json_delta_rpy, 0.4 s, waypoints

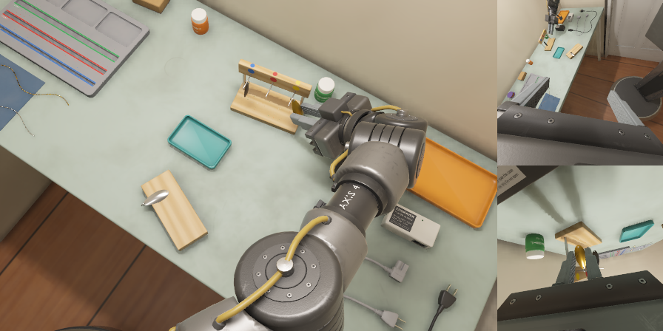R 527 -736 67, 64 42 -64, -55 84 0, 19. L 460 -13 381, -13 -73 -67, -77 50 -39, 110. Camera 218 -557 739, 32 -9 -94, -21 -98 1

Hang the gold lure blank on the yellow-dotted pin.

{"right": {"position": {"x": -0.3, "y": 0.1, "z": 0.7}, "grip": 0.31}, "left": {"position": {"x": -0.3, "y": 0.0, "z": 0.1}}}
